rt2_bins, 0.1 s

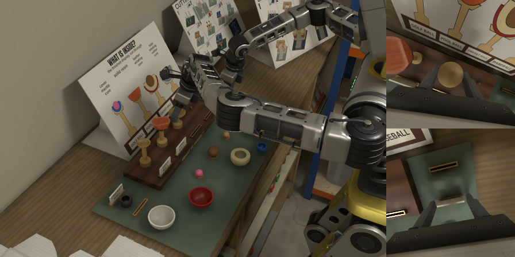R 544 -203 39, 18 0 -98, 0 -100 0, 72. L 617 35 93, 34 6 -94, 17 -99 0, 56. Base. Camera 54 1018 992, 35 -68 -65, -89 -46 0

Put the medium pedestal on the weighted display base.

0 128 128 128 128 128 128 132 128 128 128 128 128 128 102 128 128 128
